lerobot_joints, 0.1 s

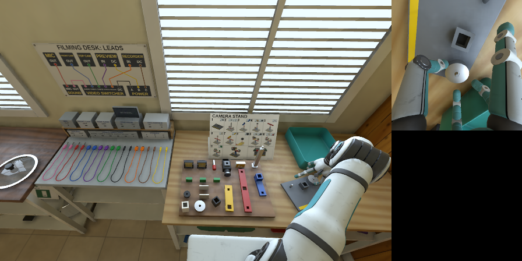R joints 44 69 63 0 48 -27, 544 -471 842, 0 -1 -100, 96 -29 1, 65, tips 0 -40 146, 104 -33 137, 24 33 146, -24 33 146, -103 -33 138. Torso joints 773. Base. Camera 24 187 1722, 70 3 -71, 4 -100 0
{"j1.pos": 44.2, "j2.pos": 68.7, "j3.pos": 62.8, "j4.pos": -0.2, "j5.pos": 48.0, "j6.pos": -27.0, "grip.pos": 41, "thumb_x.pos": 0.0, "thumb_y.pos": -39.9, "thumb_z.pos": 146.1, "index_x.pos": 103.7, "index_y.pos": -33.5, "index_z.pos": 137.3, "middle_x.pos": 24.3, "middle_y.pos": 33.2, "middle_z.pos": 146.1, "ring_x.pos": -23.9, "ring_y.pos": 32.9, "ring_z.pos": 145.9, "little_x.pos": -102.6, "little_y.pos": -33.3, "little_z.pos": 137.6, "t1.pos": 773.5, "forward.pos": 0.0, "left.pos": 0.0, "turn_left.pos": 0.0}

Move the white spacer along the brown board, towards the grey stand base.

{"j1.pos": 44.2, "j2.pos": 68.5, "j3.pos": 62.4, "j4.pos": -0.2, "j5.pos": 48.6, "j6.pos": -27.0, "grip.pos": 42, "thumb_x.pos": 0.0, "thumb_y.pos": -40.2, "thumb_z.pos": 146.1, "index_x.pos": 108.8, "index_y.pos": -35.5, "index_z.pos": 132.9, "middle_x.pos": 25.1, "middle_y.pos": 34.2, "middle_z.pos": 146.0, "ring_x.pos": -24.2, "ring_y.pos": 32.8, "ring_z.pos": 146.9, "little_x.pos": -111.6, "little_y.pos": -36.3, "little_z.pos": 129.6, "t1.pos": 773.5, "forward.pos": -0.2, "left.pos": 0.1, "turn_left.pos": 0.0}
